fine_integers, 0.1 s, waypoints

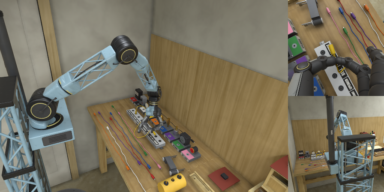R 700 -60 112, -20 -38 -90, -87 49 -2, 0, tips 0 -11 159, 30 95 176, 0 6 162, -30 95 176. Base. Camera 112 -981 973, 42 77 -47, 89 -46 5
70025,-5981,11202,13843,-23749,3333,0,0,-1099,15866,3034,9541,17592,0,641,16245,-3034,9477,17598,0,0,0

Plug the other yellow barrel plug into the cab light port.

70965,-2537,11775,13691,-25725,3400,0,0,951,14366,3034,9556,17583,0,-2709,13394,-3034,9497,17620,6,0,1
